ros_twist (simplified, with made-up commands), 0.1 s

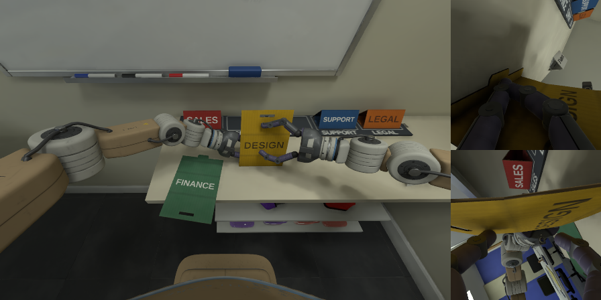R 451 -118 880, 45 85 -27, -50 0 -86, 66, tips 0 -42 146, 0 41 146. L 463 -117 800, -1 -92 -40, 34 -38 86, 0, tips 0 -15 141, 0 -25 158. Base. Head 0 50. Camera 111 -1 1241, 64 0 -77, 0 -100 0

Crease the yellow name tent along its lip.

right_twist: {linear: {x: -0.035, y: -0.003, z: 0.009}, angular: {x: 0.03, y: -0.03, z: -0.05}}
right_gripper: {position: 0.066}
right_thumb: {thumb_x: 0.000, thumb_y: 0.000, thumb_z: 0.000}
right_index: {index_x: 0.000, index_y: 0.000, index_z: 0.000}
left_twist: {linear: {x: 0.000, y: 0.000, z: 0.000}, angular: {x: 0.00, y: 0.00, z: 0.00}}
left_gripper: {position: 0.000}
left_thumb: {thumb_x: 0.000, thumb_y: 0.000, thumb_z: 0.000}
left_index: {index_x: 0.000, index_y: 0.000, index_z: 0.000}
cmd_vel: {linear: {x: 0.000, y: 0.000}, angular: {z: 0.00}}
head: {pan: 0.00, tilt: 0.00}
